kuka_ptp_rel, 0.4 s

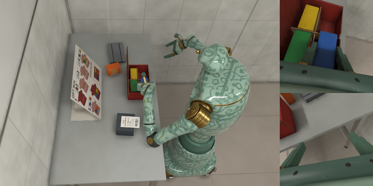R joints -3 36 18 138 72 -91 -150, 440 -330 954, 73 20 -65, 27 -96 1, 108. L joints 40 25 -40 122 76 -90 -155, 462 13 955, 35 -66 -67, -88 -47 1, 45. Torso joints 309. Base. Camera 126 994 2352, 20 -53 -83, -91 -42 5

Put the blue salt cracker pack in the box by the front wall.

L: PTP_REL {A1 -0.75, A2 0.02, A3 -0.09, A4 -0.42, A5 -0.77, A6 0.92, A7 -1.03}
L: GRIP(40.2)
